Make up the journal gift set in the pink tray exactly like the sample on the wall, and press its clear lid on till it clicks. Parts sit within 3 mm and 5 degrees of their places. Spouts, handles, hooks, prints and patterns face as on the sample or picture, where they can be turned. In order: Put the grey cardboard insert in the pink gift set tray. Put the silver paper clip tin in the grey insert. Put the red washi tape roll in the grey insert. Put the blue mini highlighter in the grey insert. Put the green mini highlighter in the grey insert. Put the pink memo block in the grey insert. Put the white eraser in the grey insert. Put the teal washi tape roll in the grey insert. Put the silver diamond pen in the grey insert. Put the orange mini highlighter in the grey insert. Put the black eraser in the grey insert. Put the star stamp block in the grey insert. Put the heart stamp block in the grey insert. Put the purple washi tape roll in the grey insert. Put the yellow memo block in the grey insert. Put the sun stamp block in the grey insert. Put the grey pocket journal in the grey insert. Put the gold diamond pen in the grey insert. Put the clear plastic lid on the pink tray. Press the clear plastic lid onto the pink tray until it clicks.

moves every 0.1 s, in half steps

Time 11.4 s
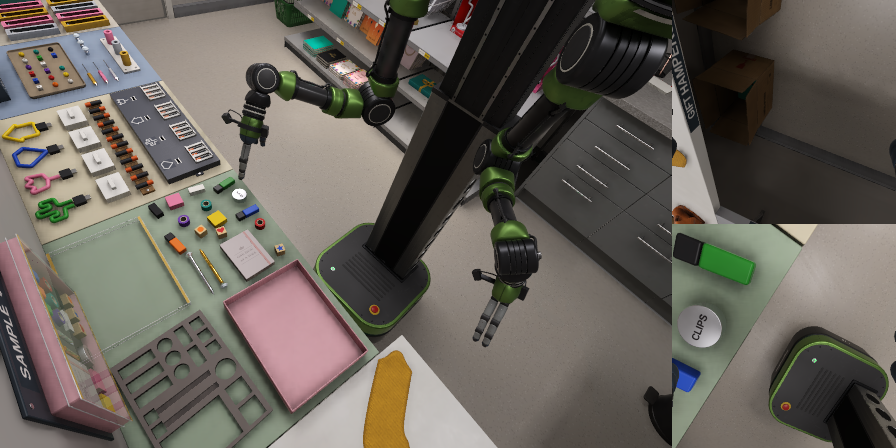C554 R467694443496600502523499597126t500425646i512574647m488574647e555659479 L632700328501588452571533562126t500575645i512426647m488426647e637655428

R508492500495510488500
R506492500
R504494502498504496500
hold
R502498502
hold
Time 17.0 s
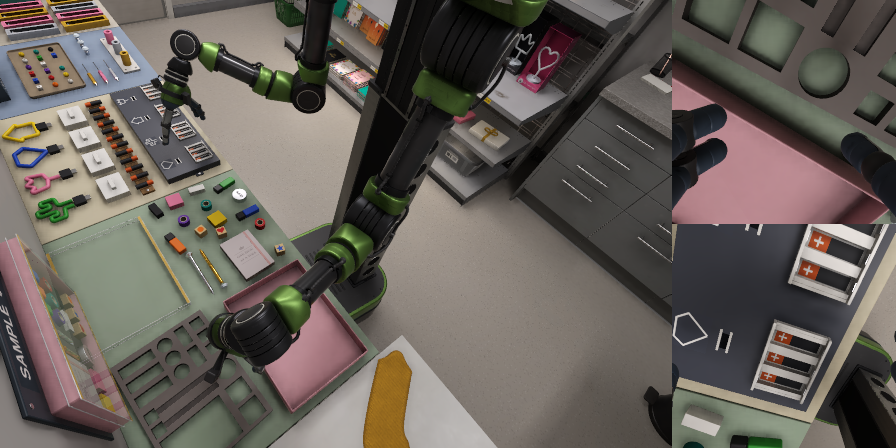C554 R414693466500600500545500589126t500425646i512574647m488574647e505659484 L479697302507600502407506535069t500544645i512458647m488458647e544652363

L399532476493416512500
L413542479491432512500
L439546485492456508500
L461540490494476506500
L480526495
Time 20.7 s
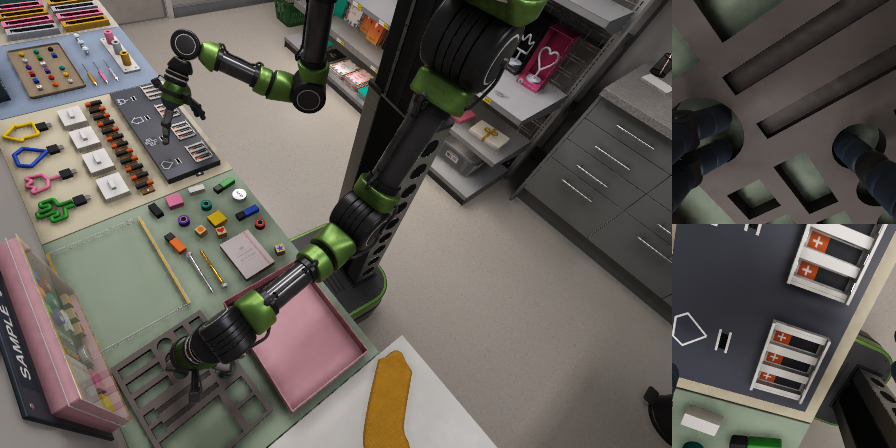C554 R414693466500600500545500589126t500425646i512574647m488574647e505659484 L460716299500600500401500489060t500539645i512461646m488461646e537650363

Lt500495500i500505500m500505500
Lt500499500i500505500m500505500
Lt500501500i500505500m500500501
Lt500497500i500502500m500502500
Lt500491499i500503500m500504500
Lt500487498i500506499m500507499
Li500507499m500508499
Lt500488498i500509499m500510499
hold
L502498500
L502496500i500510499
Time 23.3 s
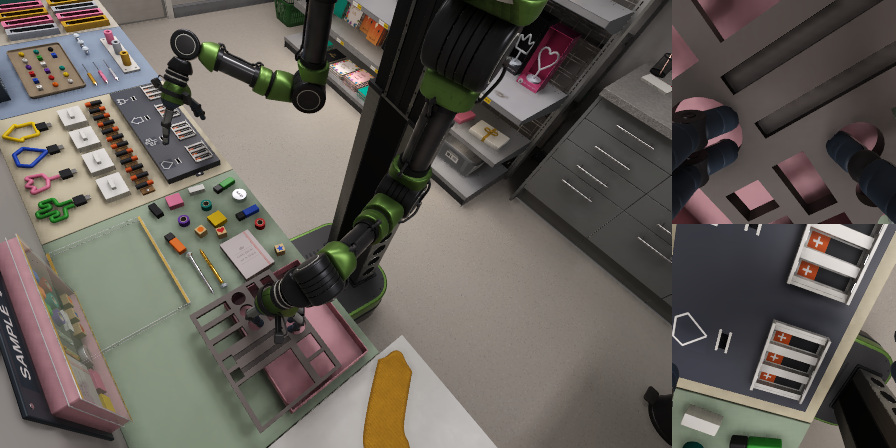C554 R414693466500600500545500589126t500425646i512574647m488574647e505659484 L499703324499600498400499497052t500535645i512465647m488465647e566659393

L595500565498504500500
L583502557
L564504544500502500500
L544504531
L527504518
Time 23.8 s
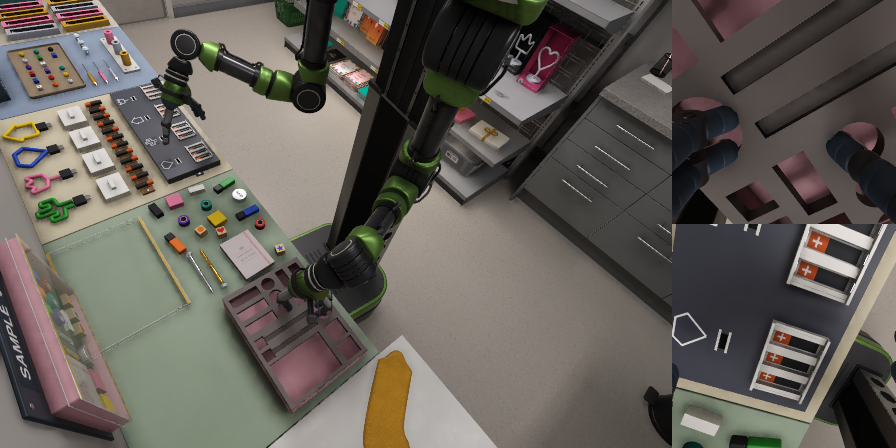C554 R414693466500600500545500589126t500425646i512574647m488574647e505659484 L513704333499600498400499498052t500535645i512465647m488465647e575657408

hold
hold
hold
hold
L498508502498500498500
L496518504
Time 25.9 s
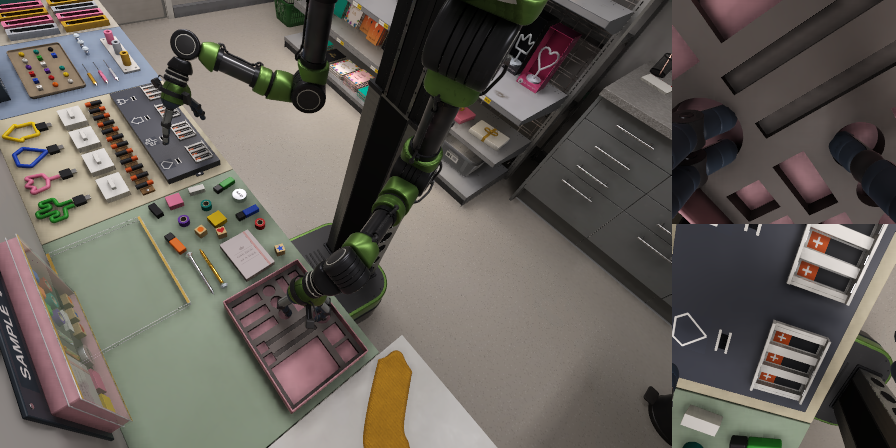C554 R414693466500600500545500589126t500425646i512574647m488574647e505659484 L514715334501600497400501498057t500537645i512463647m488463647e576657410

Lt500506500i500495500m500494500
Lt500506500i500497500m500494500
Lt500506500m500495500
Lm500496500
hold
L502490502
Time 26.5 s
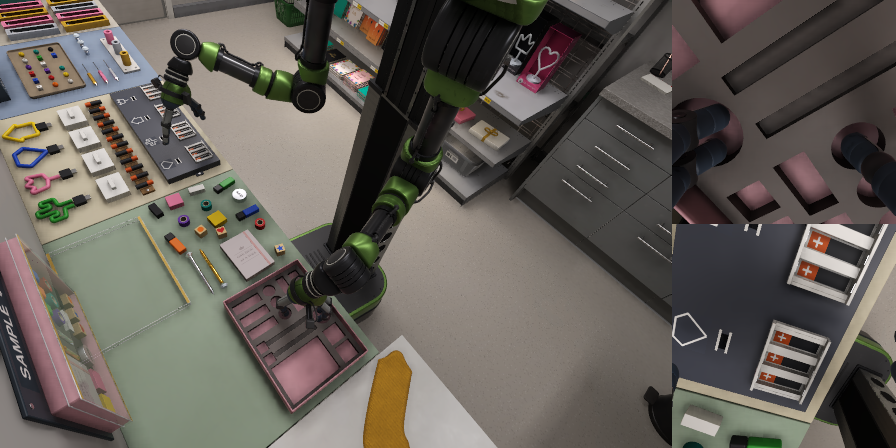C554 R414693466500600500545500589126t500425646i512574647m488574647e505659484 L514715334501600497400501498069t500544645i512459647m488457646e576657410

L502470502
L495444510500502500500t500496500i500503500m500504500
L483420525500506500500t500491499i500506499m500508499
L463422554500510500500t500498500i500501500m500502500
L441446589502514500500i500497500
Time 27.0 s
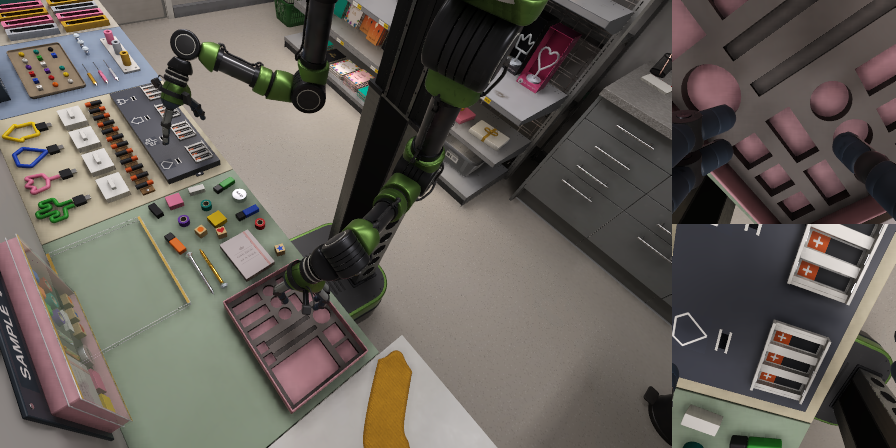C554 R414693466500600500545500589126t500425646i512574647m488574647e505659484 L510703339501600497400501502061t500540645i512462647m488461646e577656410

L427472616502518500500
L422490634502522502500
L422496640502524502500t500501500
L424500642502526502500
L422500642504526502500
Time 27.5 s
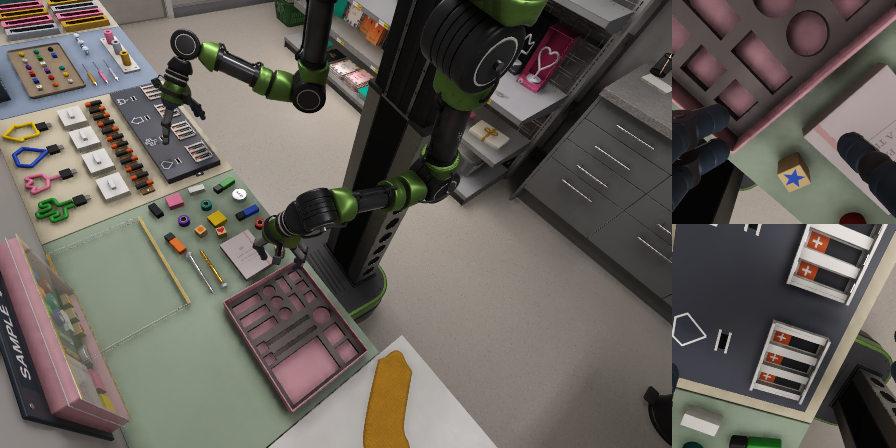C554 R414693466500600500545500589126t500425646i512574647m488574647e505659484 L495701366501600497402501517065t500542645i512459647m488459647e588655405

L420500640504528502500
L418500640504528502500
L416500640504528500500
L416500642504526500500
L414498641504526502500
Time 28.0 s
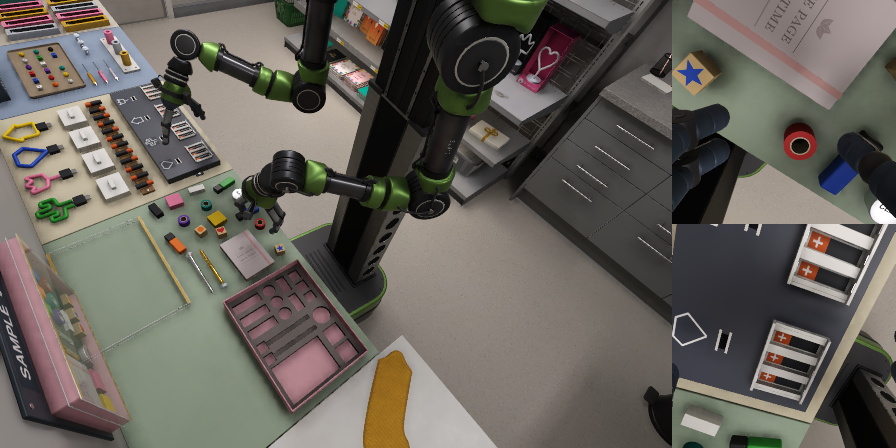C554 R414693466500600500545500589126t500425646i512574647m488574647e505659484 L478701394500600499407501536065t500542645i512459647m488459647e582657393

L416498640502524502500
L418500636502520502500
L427506624502516500500
L438514607504514500500
L453522582
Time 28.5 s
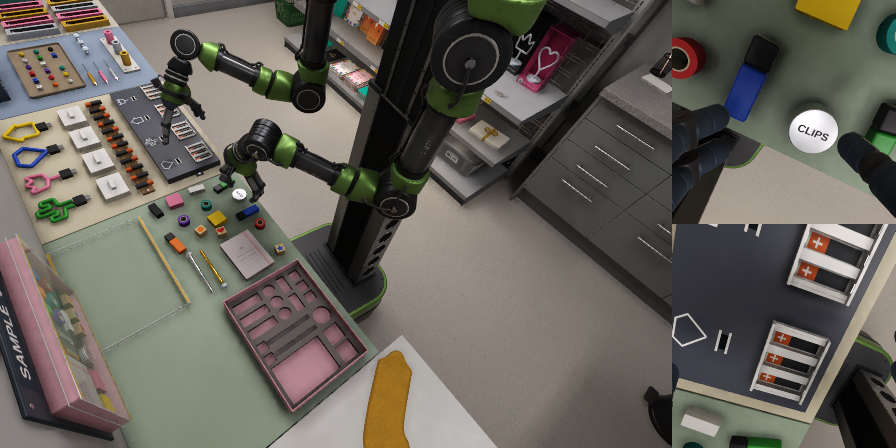C554 R413693466500600500545500589126t500425646i512574647m488574647e505659484 L463703420500600499412501548065t500542645i512459647m488459647e564659392

L469524554
L484520531
L493512514
hold
hold
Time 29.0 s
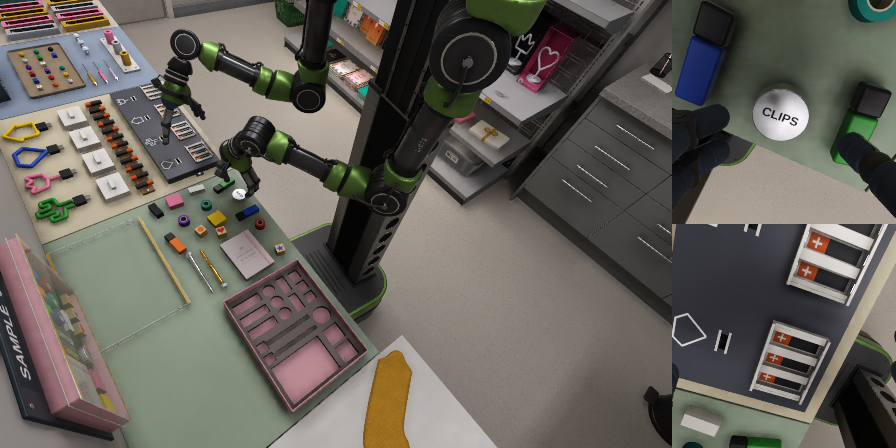C554 R414693466500600500545500589126t500425646i512574647m488574647e505659484 L460706425500600500413500549065t500542645i512459647m488459647e558659394

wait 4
L502500498
hold
hold
L502510498t500495500i500505500m500505500
L502524496498500500500
L502536496t500495500i500505500m500505500
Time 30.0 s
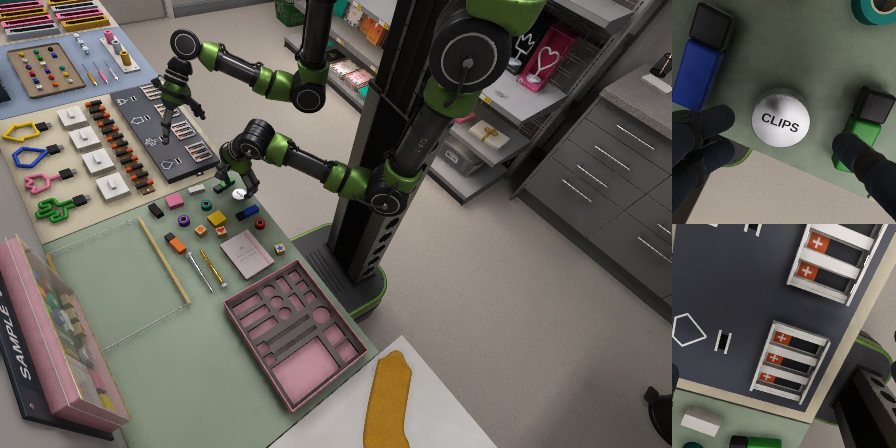C554 R414693466500600500545500589126t500425646i512574647m488574647e505659484 L460708425500600500413500549058t500538645i512463647m488463647e559659393

L502540496t500499500i500501500m500501500
L502534498t500496500i500503500m500503500
L502528498t500497500i500503500m500503500
L502516500t500496500
L502508500t500499500i500501500m500501500
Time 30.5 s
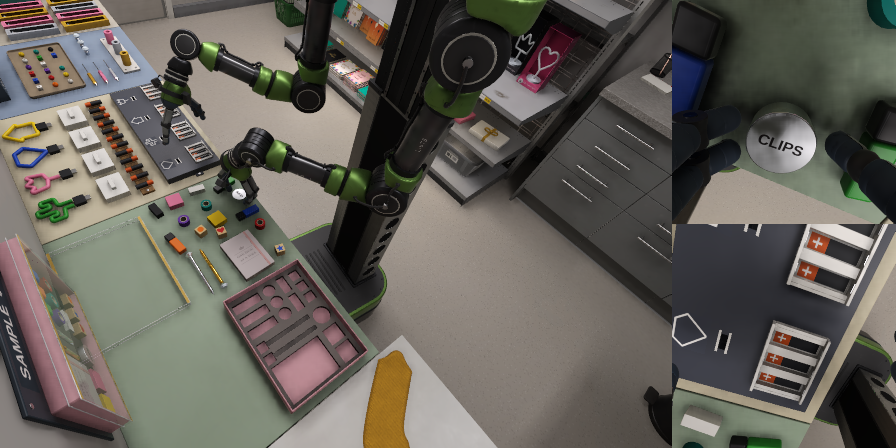C554 R414693466500600500545500589126t500425646i512574647m488574647e505659484 L460714425500600499413500549051t500534645i512466647m488466647e559659393

Li500501500m500501500
Lt500501500
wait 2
Lt500495500i500505500m500505500
hold
Lt500495500i500505500m500505500
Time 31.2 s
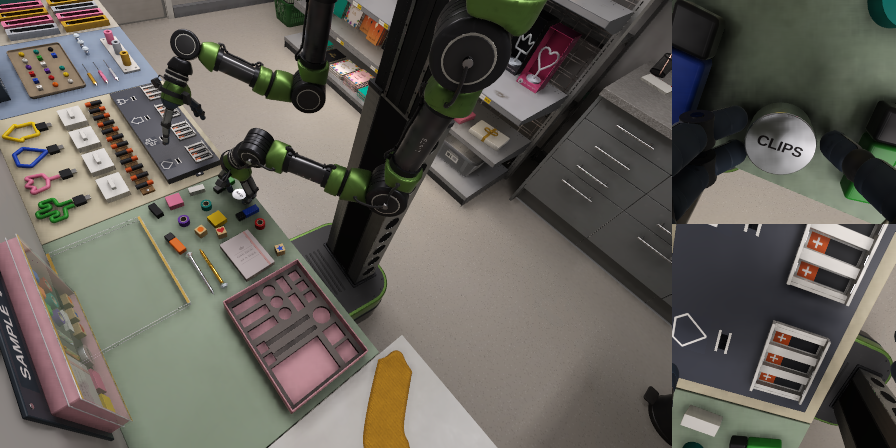C554 R414693466500600500545500589126t500425646i512574647m488574647e505659484 L460715425500600499413500549043t500530646i512470647m488470647e559659393

Lt500495500i500506500m500505500
Lt500495500i500506500m500505500
Lt500498500i500506500m500502500
Lt500498499i500502499
Lt500494499i500503499m500504499
Lt500491497i500505498m500507498
Lt500490497i500507498
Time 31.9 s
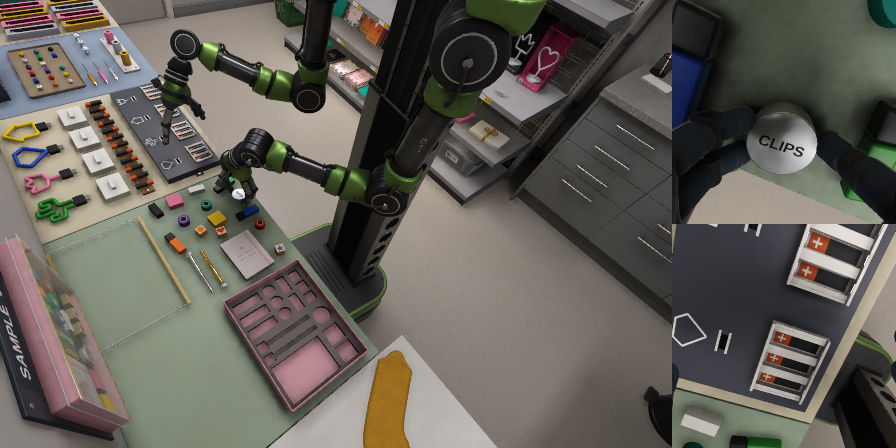C554 R414693466500600500545500589126t500425646i512574647m488574647e505659484 L460715425500600499413500549036t500527645i512475647m488473647e559659393

L502488500m500508498
L502466500i500508498
L511444489t500492498
L528426467500502500500
L552434435
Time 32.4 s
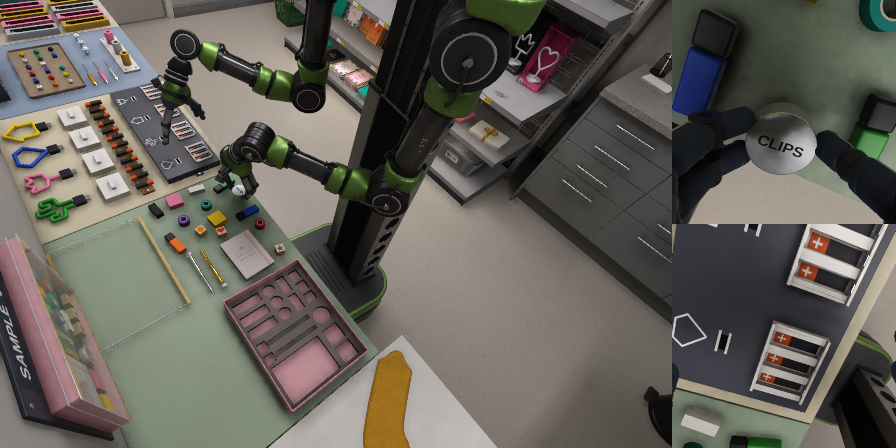C554 R413693466500600500545500589126t500425646i512574647m488574647e505659484 L460709424500600500413500549035t500526645i512475647m488473647e560659393

L573454404500504500500
L591480383500506500500
L599492371500506500500
L601498369500506500500
L601500369500506500500
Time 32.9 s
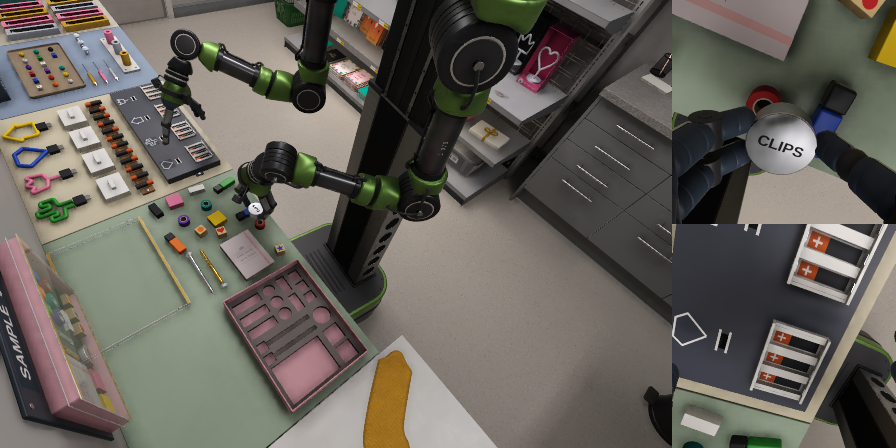C554 R414693466500600500545500589126t500425646i512574647m488574647e505659484 L477702400500600500414500552035t500526645i512475647m488473647e578658392

L601500369498506500500
L601500369498506500500
L601500369498506500500
L601500369498508500500
L600500367
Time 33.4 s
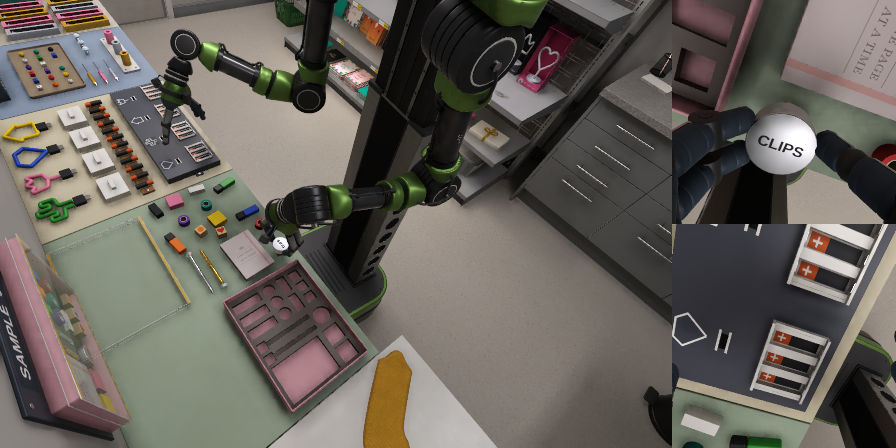C554 R414693466500600500545500589126t500425646i512574647m488574647e505659484 L497702373499600500417499555035t500526645i512475647m488473647e588655404

L602500367498506498500
L600500367500506498500
L599502371500506498500
L591504381
L580506394498504498500
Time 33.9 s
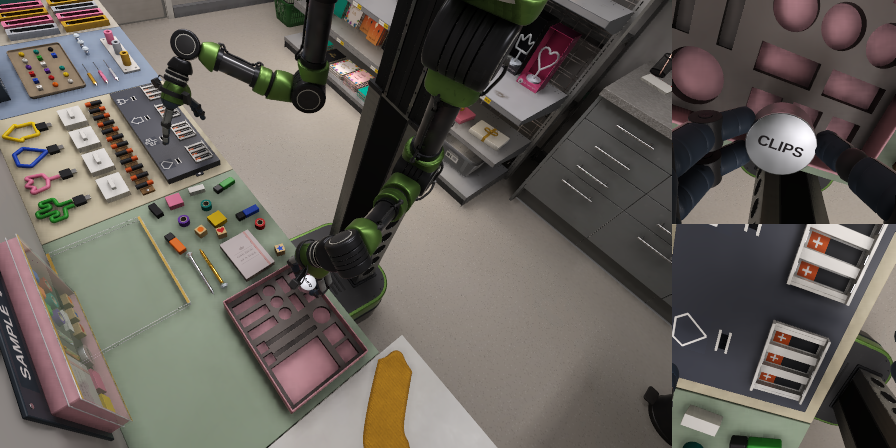C554 R414693466500600500545500589126t500425646i512574647m488574647e505659484 L516702347498600501419498559035t500526645i512475647m488473647e575657409

L565508415
L547510441
L530510464
hold
hold
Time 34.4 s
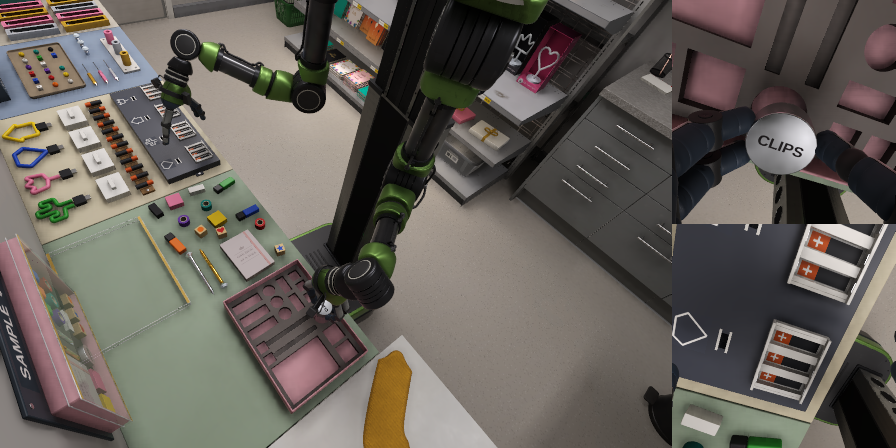C554 R414693466500600500545500589126t500425646i512574647m488574647e505659484 L525704334499600500420499560035t500526645i512475647m488473647e570658404

hold
hold
hold
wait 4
L502512502500500498500
L500526502
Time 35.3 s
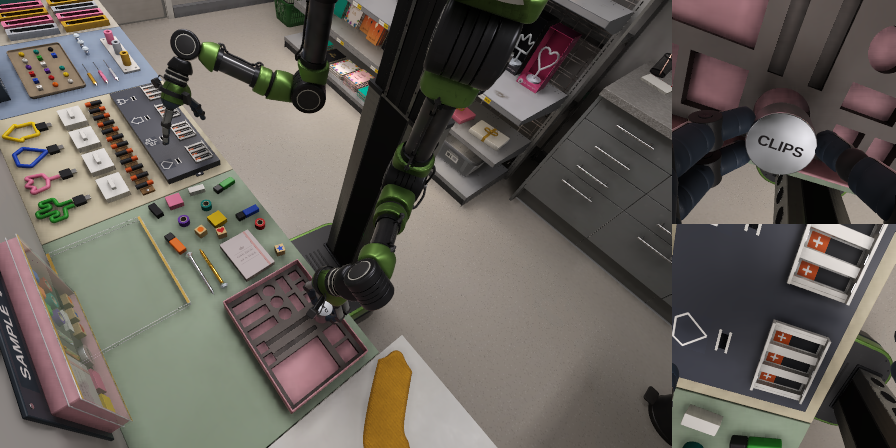C554 R414693466500600500545500589126t500425646i512574647m488574647e505659484 L525704334500600500420500560035t500526645i512475647m488473647e569658404

L500534500498498496500
L502534500
L502530500
L502524502
L502516502
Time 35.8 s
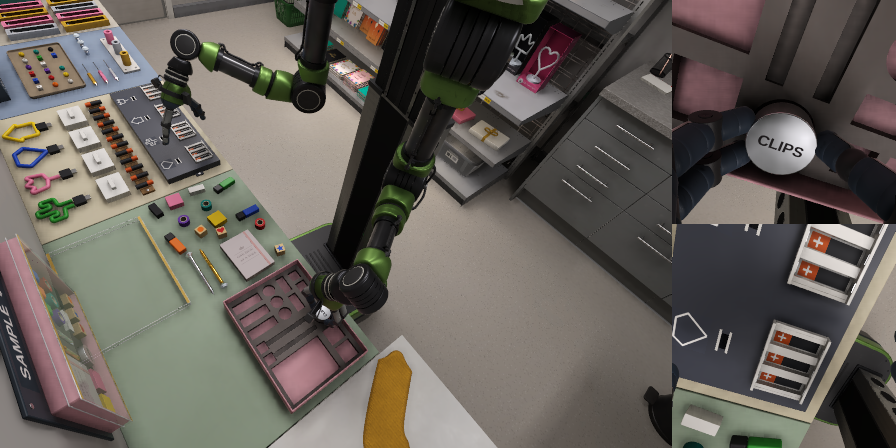C554 R414693466500600500545500589126t500425646i512574647m488574647e505659484 L525711334502600499419502559035t500526645i512475647m488473647e570658404

hold
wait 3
Lt500494499i500506499m500506499
Lt500498500i500502500m500502500
Lt500501500i500499500m500499500
Lt500502500i500498500m500498500
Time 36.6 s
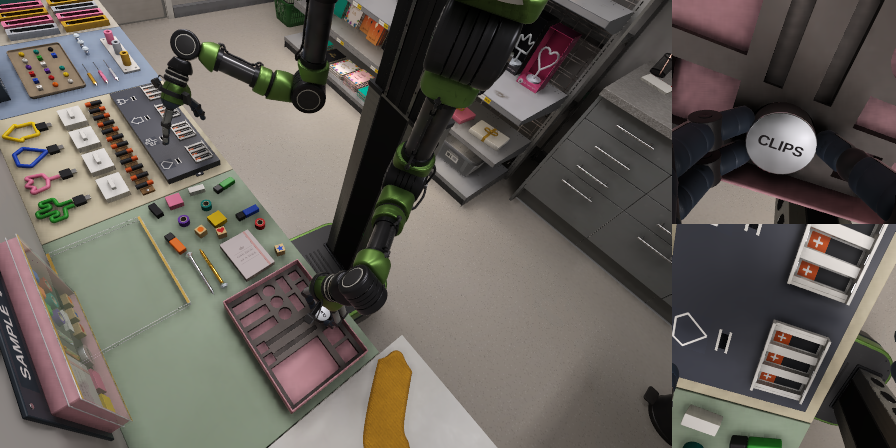C554 R414693466500600500545500589126t500425646i512574647m488574647e505659484 L525712334502600499419502559037t500527645i512474647m488472647e570658405

Lt500503500i500497500m500497500
hold
Lm500499500
hold
L502496500
L502480500
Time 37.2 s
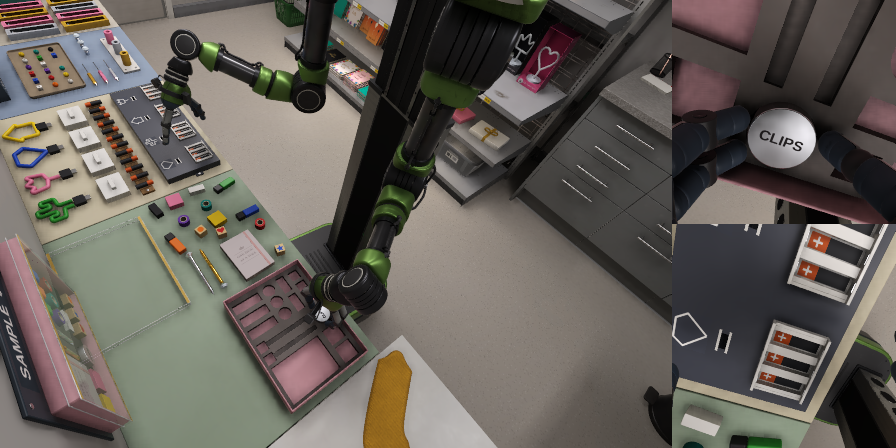C554 R414693466500600500545500589126t500425646i512574647m488574647e505659484 L525712334502600499419502559042t500530645i512471647m488470647e570658405

L500458504i500499500
L485440525
L465434552500498502500
L441450585502496502500t500501500
L424470608502494502500
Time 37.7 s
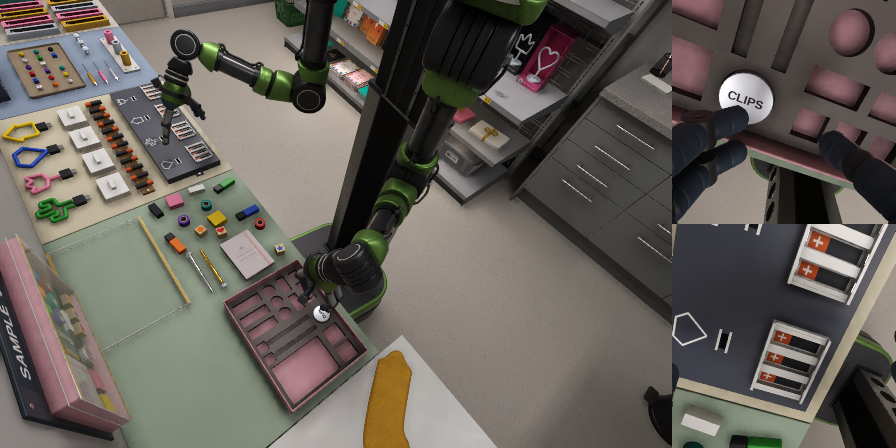C554 R414693466500600500545500589126t500425646i512574647m488574647e505659484 L519702343501600499418502558043t500530645i512470647m488470647e573657407

L415488623502492502500
L411496629500492502500
L409498631500492502500
L408500633502492502500
L406500633502492504500
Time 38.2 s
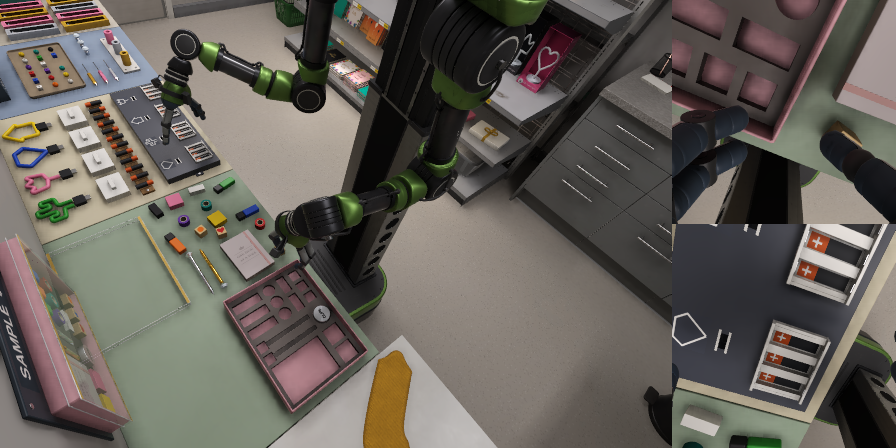C554 R414693466500600500545500589126t500425646i512574647m488574647e505659484 L503701366502600499416502554043t500531645i512470647m488470647e586655407

L406500633502490504500
L409502629502492504500
L413504625502492504500
L424512610
L437520591
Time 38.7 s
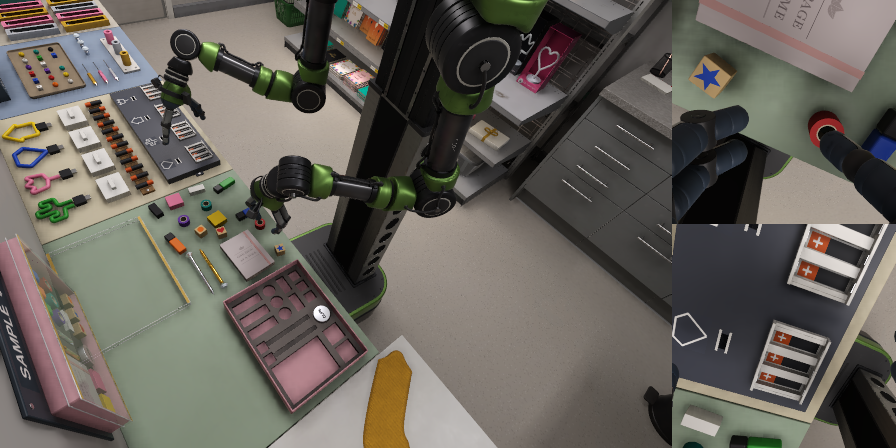C554 R414693466500600500545500589126t500425646i512574647m488574647e505659484 L485702392501600499413501549043t500531645i512470647m488470647e585657394

L454526564502498502500
L472524540
L487518521
hold
hold
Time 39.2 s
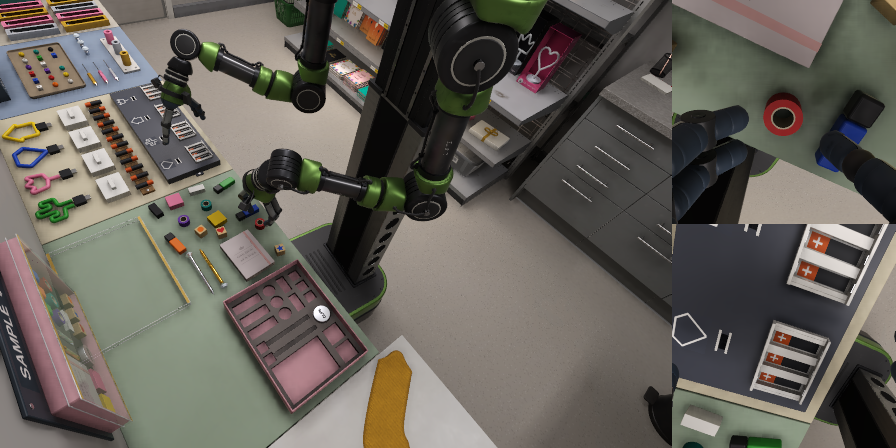C554 R414693466500600500545500589126t500425646i512574647m488574647e505659484 L479706401500600500412500548043t500531645i512470647m488470647e580658392

hold
hold
L500512500t500499500i500502499m500502499
L500524500t500496499i500505499m500505499
L500536500500498500500t500499500i500501500m500501500
L502540500t500496500i500503500m500503500
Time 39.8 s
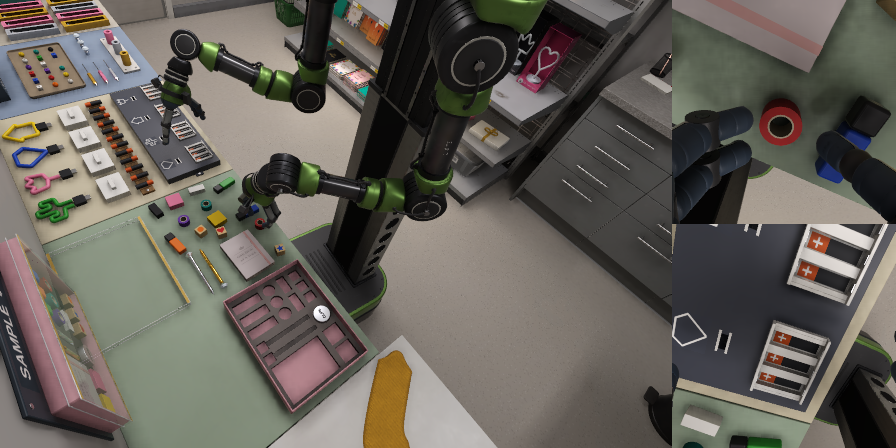C554 R414693466500600500545500589126t500425646i512574647m488574647e505659484 L478710401500600500412500548039t500529645i512473646m488473646e580658392

L502536500t500499500i500501500m500501500
L502528502t500498500i500503500m500503500
L502516502t500500501i500500501m500500501
L502508502i500499500m500499500
Li500499500m500499500
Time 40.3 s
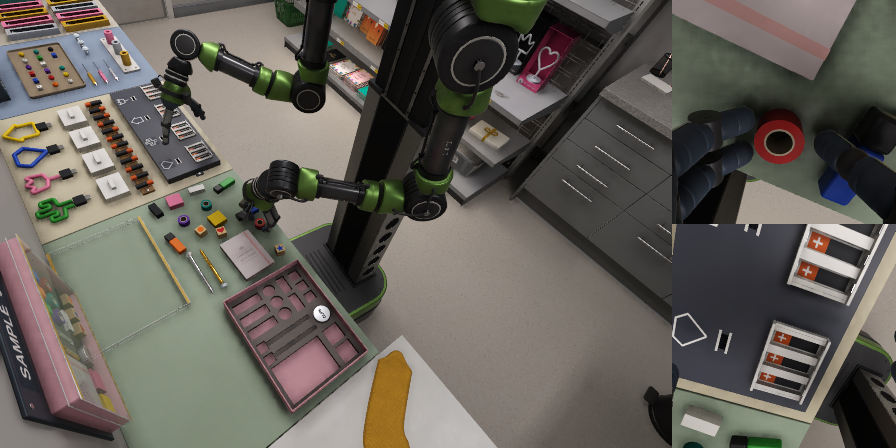C554 R414693466500600500545500589126t500425646i512574647m488574647e505659484 L478715401500600500412500548036t500527646i512474647m488474647e580658392

hold
hold
Lt500495500i500504500m500504500
Lt500494500i500505500m500505500
Lt500494500i500505500m500505500
Lt500494500i500505500m500505500
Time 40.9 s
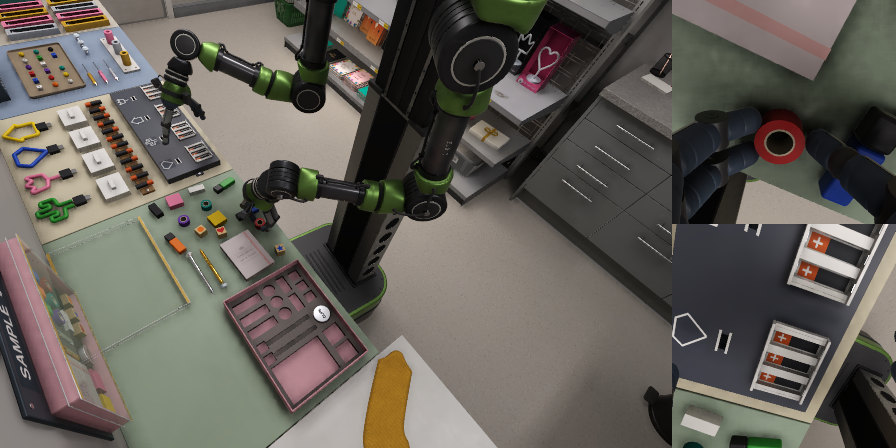C554 R414693466500600500545500589126t500425646i512574647m488574647e505659484 L478715401500600500412500548026t500521646i512479647m488478647e580658391

Lt500494500i500505500m500505500
Lt500499500i500505500m500505500
Lt500496498i500502499m500502499
Lt500492497i500504498m500504498
Lt500489496i500506498m500506498
Li500507498m500507498
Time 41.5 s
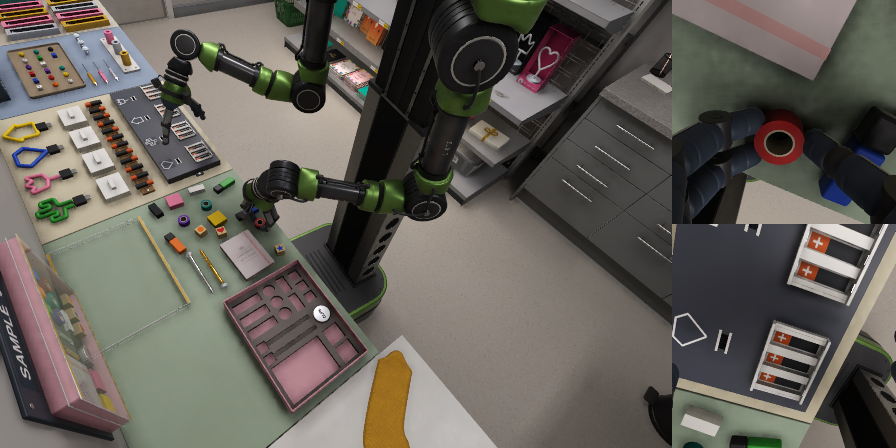C554 R414693466500600500545500589126t500425646i512574647m488574647e505659484 L478715401500600500412500548021t500518645i512480647m488480647e580658391

L502496500i500508498
L502478500
L504456496
L509436476500492502500
L515428449500480500500
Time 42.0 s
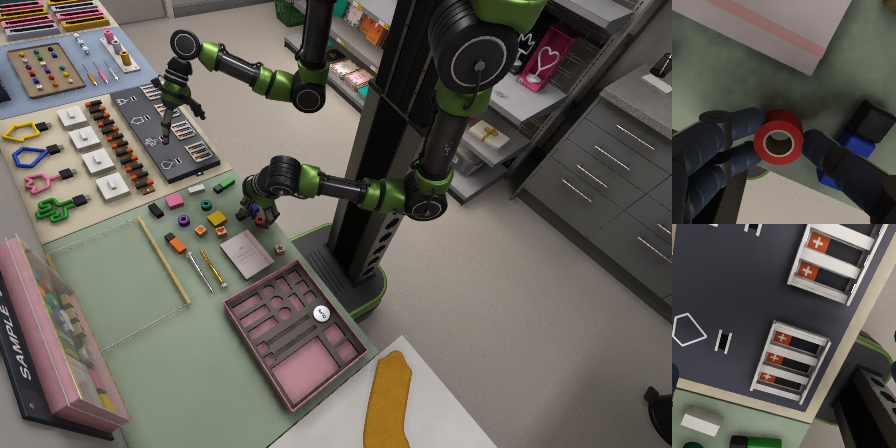C554 R414693466500600500545500589126t500425646i512574647m488574647e505659484 L478710400500600500412500547021t500518645i512480647m488480647e581658392

L525444409500464500500
L533468376500452500500
L540488356500442500500
L541496348500438500500
L540500350498440500500
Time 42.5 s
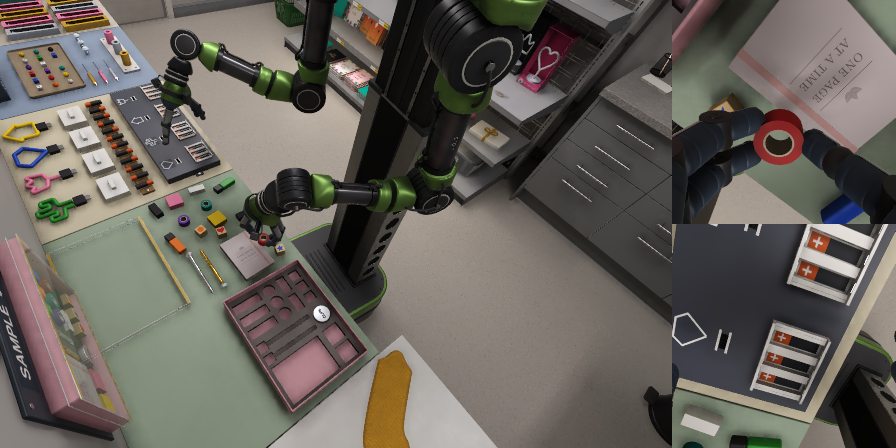C554 R414693466500600500545500589126t500425646i512574647m488574647e505659484 L484702377499600501401499517021t500518645i512480647m488480647e584657397

L538502356498444500500
L535504374498456500500
L530506394498468500500
L522510421498480500500
L515510445
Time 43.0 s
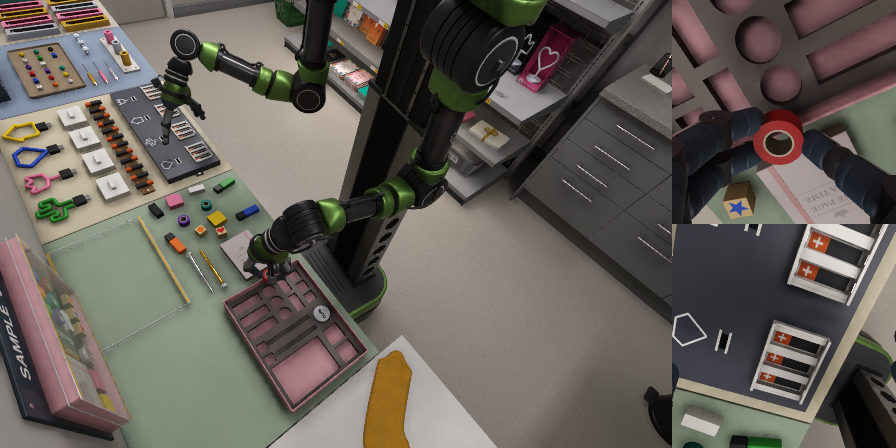C554 R414693466500600500545500589126t500425646i512574647m488574647e505659484 L490703352499600501401499487021t500518645i512480647m488480647e579657401

L510508470
L505504486
hold
hold
hold
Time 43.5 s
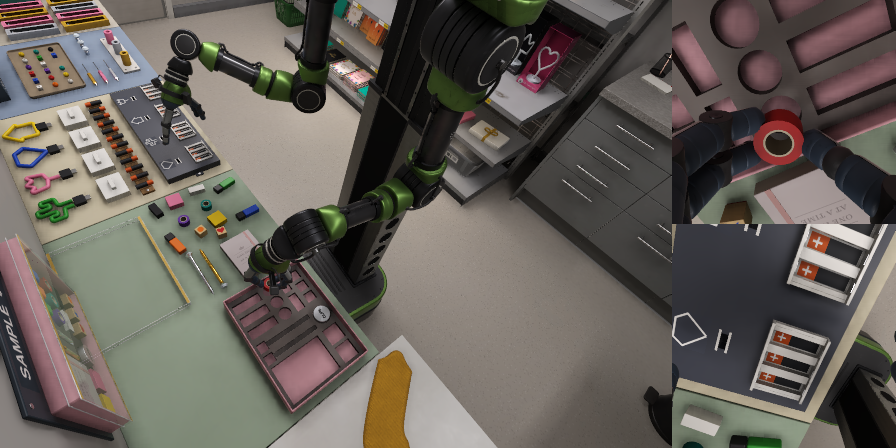C554 R414693466500600500545500589126t500425646i512574647m488574647e505659484 L491705348499600500401499485021t500518645i512480647m488480647e578658401

L500512502498500496500
L500526502498500494500
L500534502
L500534502
L500530502
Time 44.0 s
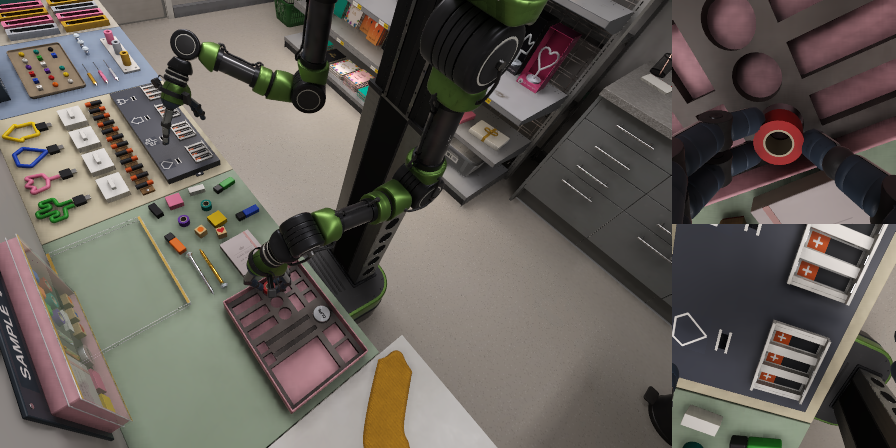C554 R414693466500600500545500589126t500425646i512574647m488574647e505659484 L490710348502600500401502485021t500518645i512480647m488480647e577658400

L502524502
L502516502
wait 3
Lt500494498i500506498m500506498
Lt500498499i500502499m500502499
Lt500501500i500499500m500499500
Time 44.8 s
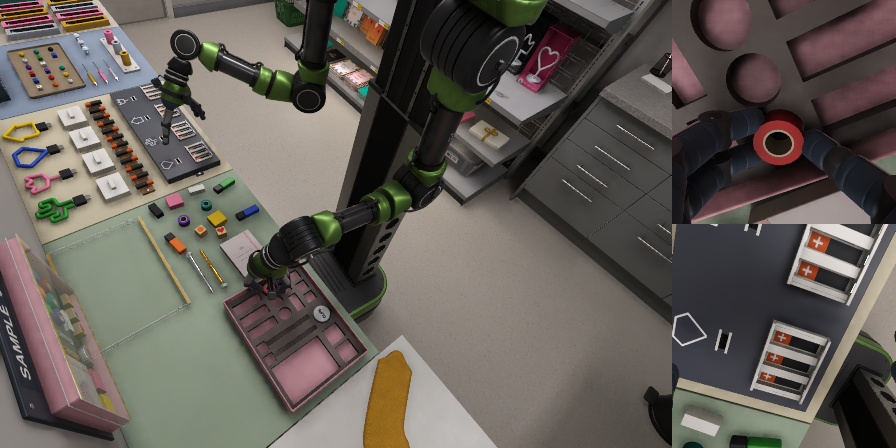C554 R414693466500600500545500589126t500425646i512574647m488574647e505659484 L490713348502600500401502485023t500519645i512479647m488479647e577658400

Lt500502500i500498500m500498500
Lt500503500i500497500m500497500
Lt500503500
Lt500503500
Lm500501500
L502496500m500501500
L502480500t500502501
